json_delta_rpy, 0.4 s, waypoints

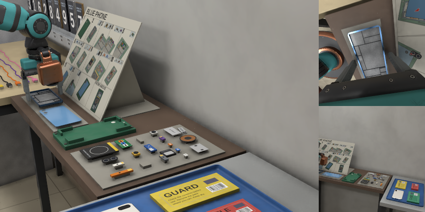R 527 -44 28, 0 0 -100, 96 -29 0, 93. Camera -235 -1386 504, 64 68 -34, 71 -70 -6

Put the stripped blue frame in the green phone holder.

{"arm": {"position": {"x": 0.9, "y": 0.2, "z": 3.9}, "rotation": {"roll": 0.0, "pitch": 0.1, "yaw": 0.0}, "grip": 0.65}}
